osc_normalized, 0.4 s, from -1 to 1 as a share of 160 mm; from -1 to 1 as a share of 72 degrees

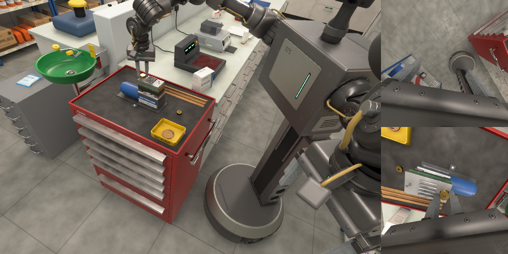R 648 -273 1047, 0 0 -100, 99 -14 0, 23. L 421 478 1255, 0 0 -100, 0 -100 0, 110. Camera 664 564 1576, -22 -66 -72, -97 21 10

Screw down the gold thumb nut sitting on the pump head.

[0.006, -0.001, 0.000, 0.001, -0.002, -0.694, 0.99, 0.000, 0.000, 0.000, 0.000, 0.000, 0.000, -1.00]
